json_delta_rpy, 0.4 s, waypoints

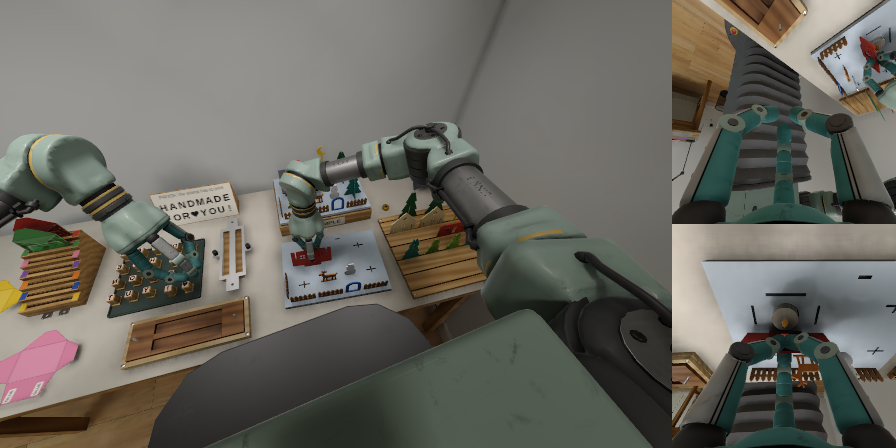R 482 -86 51, -16 3 -99, -63 -77 8, 0, tips 0 -5 146, 5 4 146, -9 6 146. L 398 159 244, -43 -36 -83, 86 -44 -25, 14, tips 0 15 147, 13 -7 146, -13 -7 147. Base. Head -20 52. Camera 98 -24 670, 58 -21 -79, -34 -94 0

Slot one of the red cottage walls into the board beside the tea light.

{"right": {"position": {"x": -13.9, "y": 1.7, "z": -1.8}, "rotation": {"roll": -1.5, "pitch": -7.4, "yaw": 0.0}, "grip": 0.18, "thumb": {"thumb_x": 0.0, "thumb_y": 21.6, "thumb_z": -15.4}, "index": {"index_x": -25.9, "index_y": -15.5, "index_z": -23.3}, "middle": {"middle_x": 27.8, "middle_y": -15.9, "middle_z": -22.0}}, "left": {"position": {"x": 0.1, "y": -0.2, "z": 0.0}, "rotation": {"roll": 0.1, "pitch": 0.0, "yaw": 0.0}, "thumb": {"thumb_x": 0.0, "thumb_y": 0.6, "thumb_z": -0.3}, "index": {"index_x": 0.3, "index_y": -0.1, "index_z": 0.2}, "middle": {"middle_x": -0.2, "middle_y": -0.1, "middle_z": 0.2}}, "base": {"forward": 0.0, "left": -0.1, "turn_left": 0.0}}
